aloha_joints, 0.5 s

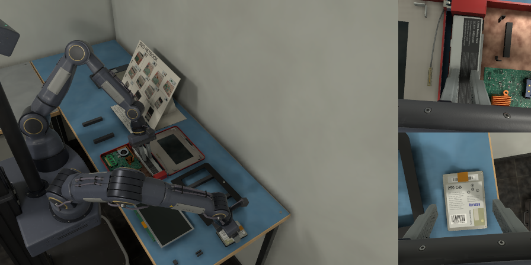R joints 54 37 22 77 -23 40 -25, 511 -555 41, 35 -2 -94, -6 -100 0, 84. L joints -16 47 14 103 -16 32 -49, 423 -65 36, 0 -37 -93, -100 -1 1, 16. Torso joints 480. Base. Camera -7 -1016 1160, 44 59 -68, 83 -56 5
[-0.284, 0.816, 0.246, 1.793, -0.287, 0.552, -0.862, 0.15, 0.934, 0.643, 0.376, 1.343, -0.409, 0.703, -0.438, 0.76, 0.480, 0.000, 0.000, 0.000]

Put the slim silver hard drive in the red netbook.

[-0.286, 0.789, 0.256, 1.793, -0.280, 0.575, -0.859, 0.15, 0.914, 0.709, 0.355, 1.308, -0.424, 0.669, -0.431, 0.76, 0.480, 0.000, 0.000, 0.001]
